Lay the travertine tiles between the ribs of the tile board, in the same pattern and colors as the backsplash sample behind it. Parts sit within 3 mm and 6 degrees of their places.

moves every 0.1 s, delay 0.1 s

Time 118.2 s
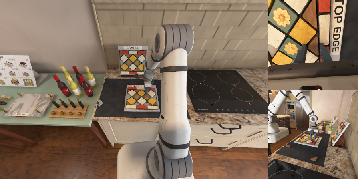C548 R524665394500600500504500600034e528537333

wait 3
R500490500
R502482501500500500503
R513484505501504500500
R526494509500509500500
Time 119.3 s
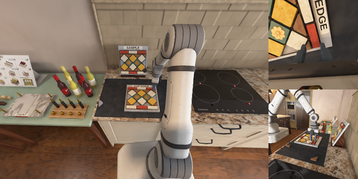C548 R544660401499600500529500596037e539538334

R552500518500519500500
R552500519500519499500
R552500519500519499500
R552500519500519499500
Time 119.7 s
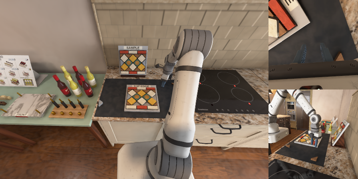C548 R566660409499600500554501584037e550543338

R552500519500519500500
R550501518500518500500
R541508515501515499500
R530515511501511499500
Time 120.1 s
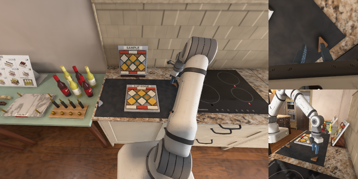C548 R586661416499600500573501568037e560552343

R515512505500506500500
R505505502500502500500
R500499500
hold
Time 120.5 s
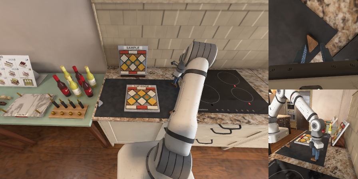C548 R590664418499600500577500564037e563555345

hold
hold
R499505500
R499511501
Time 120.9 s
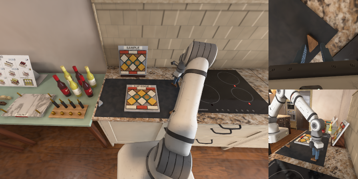C548 R590665418499600500577500564037e563555345

R499512501
R500509500
R500505499
R500503499
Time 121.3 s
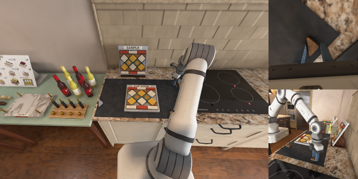C548 R590669418499600500577500564037e563558346

R500501500
hold
R500499500500500500463
hold
hold
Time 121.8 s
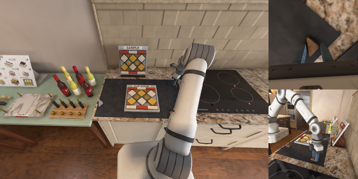C548 R590669418499600500577500564033e563558346

R500500500
hold
hold
R500488500
R498477498500499500500
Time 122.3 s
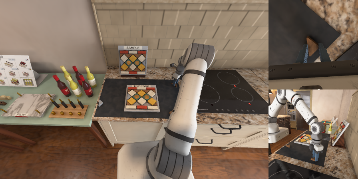C548 R590669418499600500577501564028e563557346

R489472491500496500500
R478476481500492500500
R466485473500488500500
R459494466500485500500
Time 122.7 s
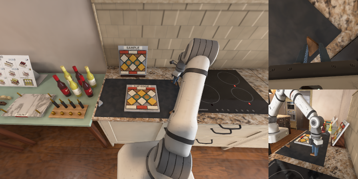C548 R584659413500600501571500570028e557546339

R455499463500484500500
R455500463499484500500
R455500463499484501500
R455500463499484501500
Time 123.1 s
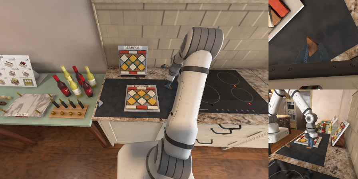C548 R565658398500600500554500584028e548536330

R454499463500484501500
R454499463500483500500
R455500463500483500500
R455500463499484500500
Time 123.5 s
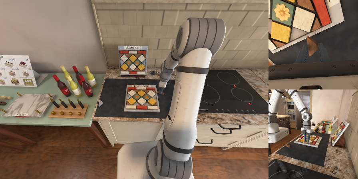C548 R546658383500600500532500595028e538528321

R455499463499484501500
R456500465500484501500
R464503471500487501500
R474505479500491500500
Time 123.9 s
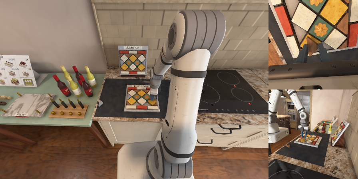C548 R527659368500600500509500600028e530524313

R487504489
hold
R500500500499500501500
hold
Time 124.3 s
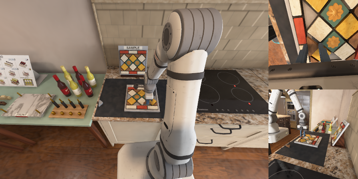C548 R522660363500600500504500600028e528524313

R500500500500500500500
hold
hold
R500504500
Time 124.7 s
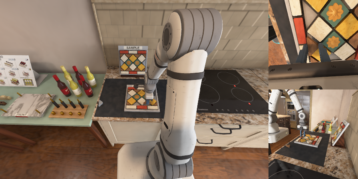C548 R522660364499600500504500600028e528524313

R500509500
R500512500
R500510500
R500507499
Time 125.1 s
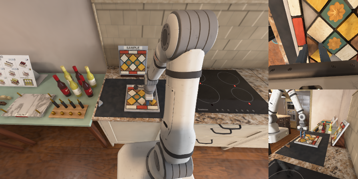C548 R522664363499600500504500600028e528525316

R500503499500500500510
R500501500500500500506
hold
hold
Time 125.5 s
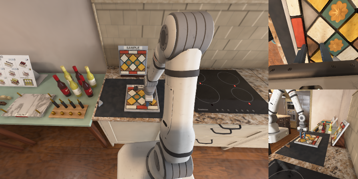C548 R522665363499600500504500600037e528526317

hold
hold
R500490500
R498482500500499500503
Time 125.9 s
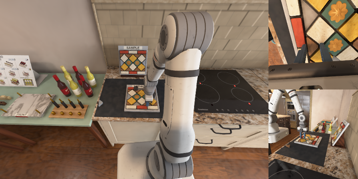C548 R522664363499600500504500600034e528525316

R488485500500493500500
R475494501500486500500
R461500503500478500500
R452500503500473500500
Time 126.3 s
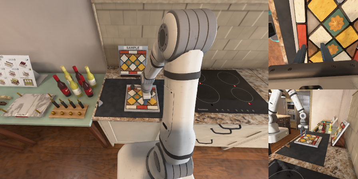C548 R513660364500600500485500599037e524524313

R448499502500471500500
R447500503500471501500
R447500503500471501500
R447500503500471501500
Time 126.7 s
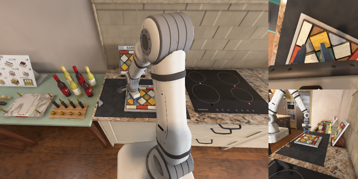C548 R491660365500600500446500584037e513527314

R448500502500471501500
R448500502500471500500
R448500503501471500500
R448500503500471501500
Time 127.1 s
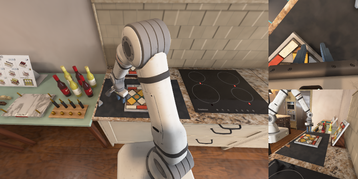C548 R469660366500600500416500554037e502531316

R448500503500471501500
R448499503500471501500
R448499503500471500500
R450501503500472500500
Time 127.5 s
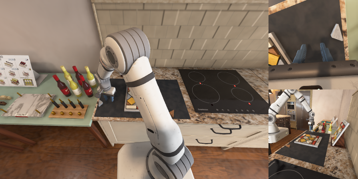C548 R447660368500600500401500515037e491536318

R458508502500477501500
R470513501501483501500
R485510501
R495503500500497500500
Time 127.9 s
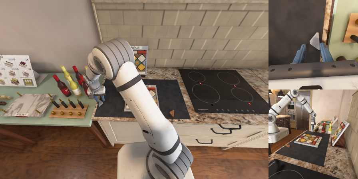C548 R434664369500600500401500489037e483543319

hold
hold
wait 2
R501507500
R501514499
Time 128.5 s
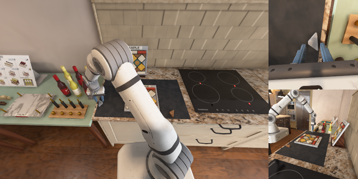C548 R434664369500600500401500488037e483543320

R500515499
R500510499
R500505499
R500502500
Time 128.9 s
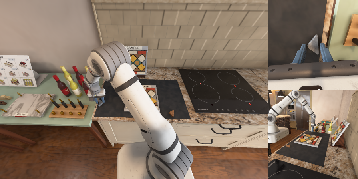C548 R434669368500600500401500489037e481545321

R500501500
R500500500500500500463
hold
hold
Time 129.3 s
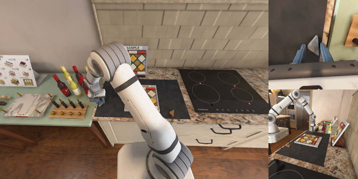C548 R434669368500600500401500489037e481546321

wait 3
R500500500
hold
hold
R500488500
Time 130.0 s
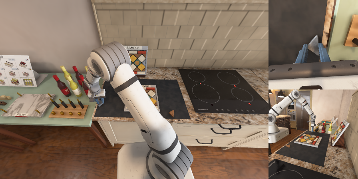C548 R434669368500600500401500489028e481546321

R502477500500501500500
R509472501500508501500
R519476501500517500500
R529485503500526500500
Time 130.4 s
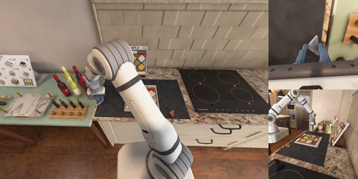C548 R437661369499600500400499496028e486540318

R535494503500531500500
R538499504500534500500
R538500504500535500500
R538500503500534500500
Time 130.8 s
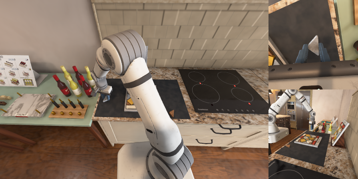C548 R451658370499600500409499540028e495535318

R538500503500534500500
R538500504500534500500
R538500504500535499500
R538499504500535499500
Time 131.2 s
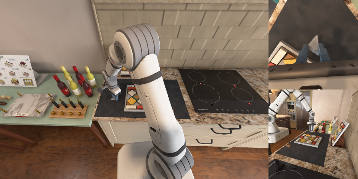C548 R467658371499600501439499579028e503531318

R538499503500534500500
R538500503500534500500
R539500503500534500500
R538500504500535500500
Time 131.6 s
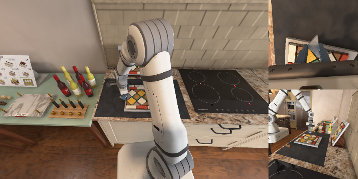C548 R483658373499600501485499599028e511529318

R538499504500535500500
R538500503500534500500
R538500504500534500500
R538500504499534500500
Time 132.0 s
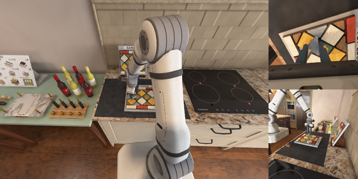C548 R499658374499600501535499594028e518527318

R538499504499534500500
R538499504500534500500
R538500503500535499500
R538500503500535499500
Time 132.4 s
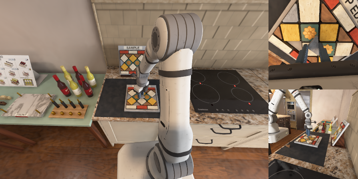C548 R515658376499600501576501566028e526527318

R538500504500534500500
R538500504500534500500
R537500503499533500500
R530503502499527500500
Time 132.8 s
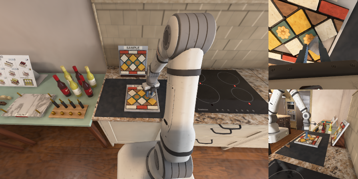C548 R531658377499600500598501521028e533527319

R521505502500520500500
R511504501500511499500
R504501501
R500500500500500500500
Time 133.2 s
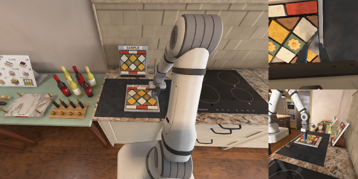C548 R538660378499600500600501496028e536528321

hold
hold
R500504500
R500509500
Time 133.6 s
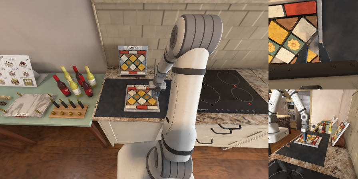C548 R538660378499600500600501496028e536528321

R500512500
R500510500
R499506500
R499503499501500500510
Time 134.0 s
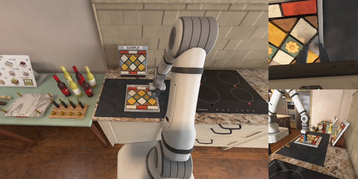C548 R538664378499600500600501496028e536530324

R500501499501500500506
hold
R500500500
hold
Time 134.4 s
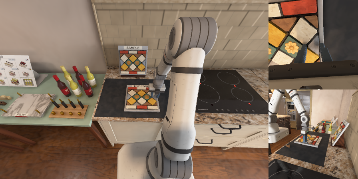C548 R538665378499600501600501496034e536530324

R500500500
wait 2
R500490500
R501482498500501500503
R508485491500503500500
R516494481499505500500
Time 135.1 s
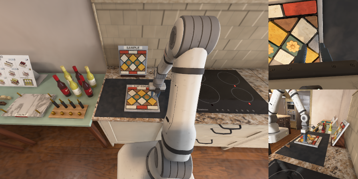C548 R539660377499600501600501495037e536527320

R524499472499507500500
R529499466500508500500
R532499462500509500500
R532500462500509499500
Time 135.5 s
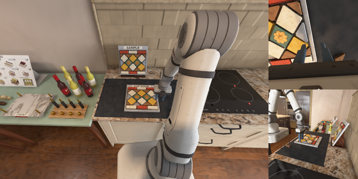C548 R549660365499600501599501485037e542524312

R532500463500509499500
R530501464500509500500
R525509470499507500500
R519515478499505499500
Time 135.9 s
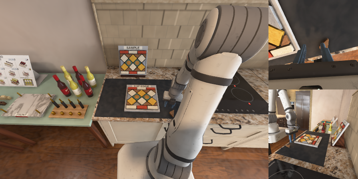C548 R562660350499600501596501472037e547521306

R510512489499503499500
R503505496
R500500499500500500500
hold
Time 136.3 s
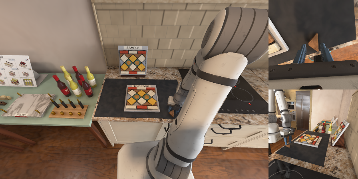C548 R565664345500600500595500469037e549522307

R500500501
R500501501
R500506501
R500511501
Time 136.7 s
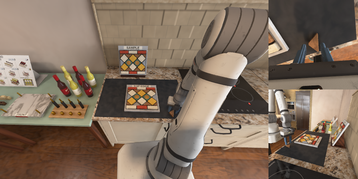C548 R565665346499600500595501469037e550523308

R500512501
R500509500
R500505500
hold
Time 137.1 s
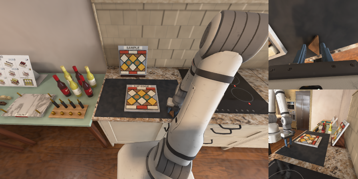C548 R565669346499600500595501469037e551525312

R500501500
R500500500500500500463
hold
R500500500
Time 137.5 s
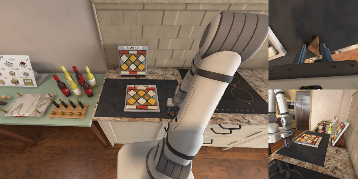C548 R565669346499600500595501469033e551525312

hold
hold
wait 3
R500489500
R498477500500502500500
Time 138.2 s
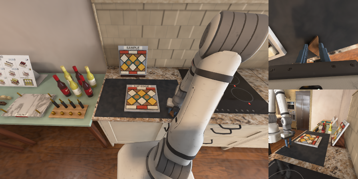C548 R565669346500600500595501469028e551524311

R488471503500508500500
R476475506500514500500
R464485511500521500500
R455495514500526500500
